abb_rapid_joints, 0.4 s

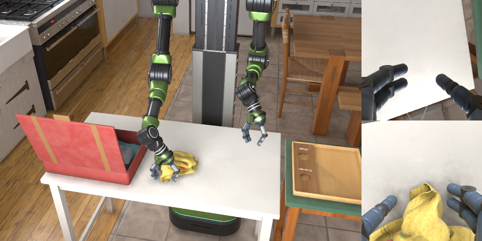R joints -4 24 49 42 -73 84, 590 -112 24, 0 0 -100, -4 -100 0, 72, tips 0 -45 145, 12 44 146, -12 44 147. L joints -5 -26 121 -41 -67 -103, 388 264 142, 25 0 -97, 48 87 13, 40, tips 0 29 145, 12 -28 146, -12 -28 146. Torso joints 747. Base. Camera 1862 276 1232, -81 -20 -56, -23 97 -1
T_ROB_R: MoveAbsJ [-4.2,24.3,48.9,42.0,-72.8,83.7], vmax, fine, tool0;
T_ROB_R: g_MoveTo 71.5;
T_ROB_R: Set_thumb [0.0,-44.7,145.4];
T_ROB_R: Set_index [11.5,44.1,146.5];
T_ROB_R: Set_middle [-11.5,43.7,146.7];
T_ROB_L: MoveAbsJ [-5.1,-25.7,121.2,-40.7,-67.1,-103.5], vmax, fine, tool0;
T_ROB_L: g_MoveTo 40.3;
T_ROB_L: Set_thumb [0.0,29.2,145.1];
T_ROB_L: Set_index [11.5,-28.4,146.2];
T_ROB_L: Set_middle [-11.5,-27.9,146.2];
Set_torso [746.8];
Set_base [0.0,0.0,0.0];

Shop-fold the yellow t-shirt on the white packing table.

T_ROB_R: MoveAbsJ [-4.2,24.7,47.6,42.2,-72.0,82.9], vmax, fine, tool0;
T_ROB_R: g_MoveTo 72.0;
T_ROB_R: Set_thumb [0.0,-45.0,145.4];
T_ROB_R: Set_index [11.5,43.6,146.8];
T_ROB_R: Set_middle [-11.5,43.7,145.9];
T_ROB_L: g_MoveTo 40.2;
T_ROB_L: Set_index [11.5,-29.2,146.5];
T_ROB_L: Set_middle [-11.5,-27.7,146.2];
